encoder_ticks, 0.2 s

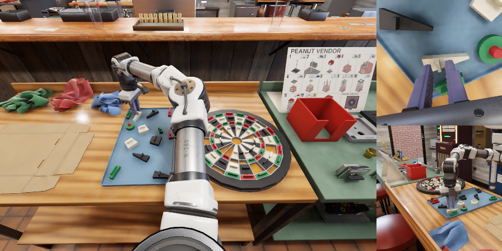R joints 16 104 -104 59 -71 85 154, 882 145 44, 0 0 -100, -92 40 0, 18. Torso joints 590. Base. Camera 251 -12 525, 71 -10 -69, -14 -99 0
2230,3227,861,2720,1242,3018,3799,18,590,0,0,2048

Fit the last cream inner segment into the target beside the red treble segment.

2229,3218,856,2720,1238,3009,3805,0,590,0,0,2048
